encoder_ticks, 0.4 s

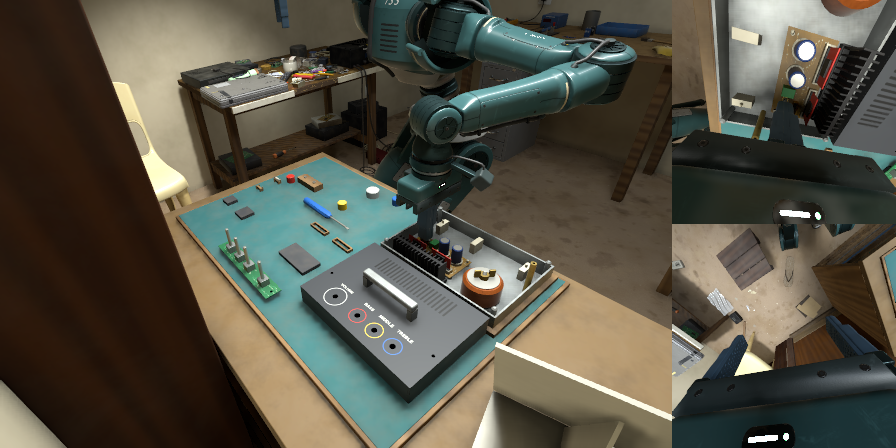R joints 139 52 -109 114 -55 97 -121, 357 -215 307, 0 0 -100, 0 100 0, 110. L joints 103 116 -109 113 -98 86 113, 234 545 47, 0 0 -100, 91 42 0, 0. Torso joints 358. Base. Camera 501 1058 477, -16 -80 -58, -97 24 -6
3632,2635,804,3340,1422,3155,671,110,3222,3366,809,3333,932,3026,3333,0,358,0,0,2048

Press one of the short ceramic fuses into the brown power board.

3632,2631,805,3336,1424,3156,671,110,3231,3364,782,3325,923,3011,3331,0,356,0,0,2048
